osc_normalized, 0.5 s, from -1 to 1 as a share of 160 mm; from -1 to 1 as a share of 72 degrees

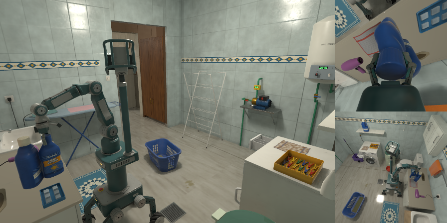R 441 101 1085, -1 1 -100, 41 91 0, 48. Base. Camera 516 1332 1553, -61 -74 -29, -76 65 -2

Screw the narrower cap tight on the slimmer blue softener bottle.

[0.039, -0.566, 0.002, -0.003, -0.003, -0.642, -0.14, 0.000, 0.000, 0.000]
